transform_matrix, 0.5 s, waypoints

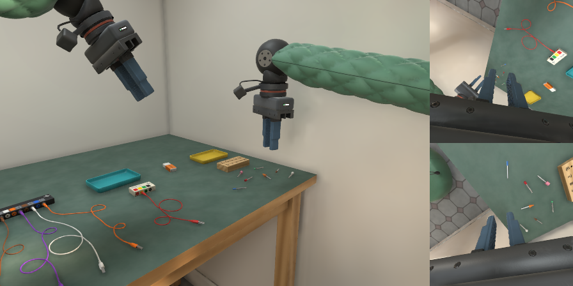R 760 222 127, 0 0 -100, 85 53 0, 20. L 585 480 273, 14 -50 -86, 48 79 -38, 21. Camera 46 244 327, 95 16 -27, 17 -99 -1
right matrix: -0.530 0.848 -0.003 0.760 0.848 0.530 0.003 0.222 0.004 -0.001 -1.000 0.127; gripper: 0.020
left matrix: -0.866 0.479 0.145 0.585 0.355 0.792 -0.497 0.480 -0.353 -0.379 -0.856 0.273; gripper: 0.021

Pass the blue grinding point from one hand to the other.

right matrix: -0.388 0.922 -0.001 0.759 0.922 0.388 0.001 0.273 0.001 0.000 -1.000 0.082
left matrix: -0.799 0.582 0.149 0.611 0.393 0.694 -0.604 0.480 -0.455 -0.424 -0.783 0.257
